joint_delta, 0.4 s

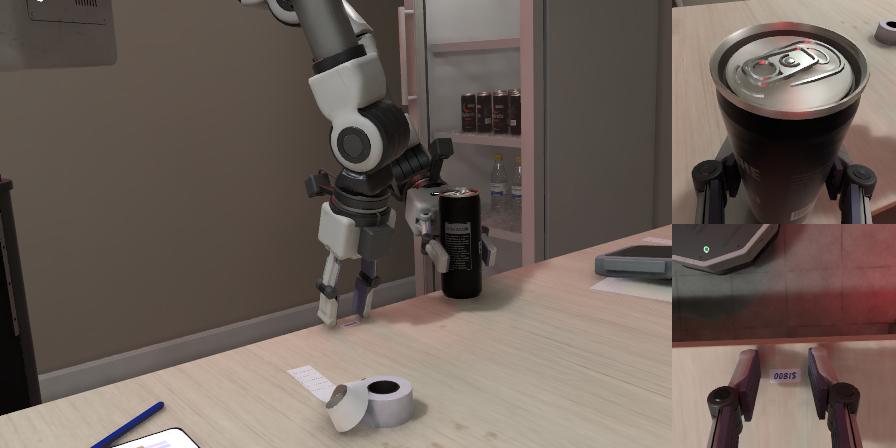R joints 96 -6 78 -153 33 26, 531 -150 20, -22 22 -95, 71 71 0, 36. L joints 80 -12 55 114 -54 23, 670 -54 56, 38 -84 -38, -91 -41 -1, 50. Torso joints 773. Camera 706 -997 311, -20 96 -21, 98 19 -6

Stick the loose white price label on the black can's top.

L500500500500500499492
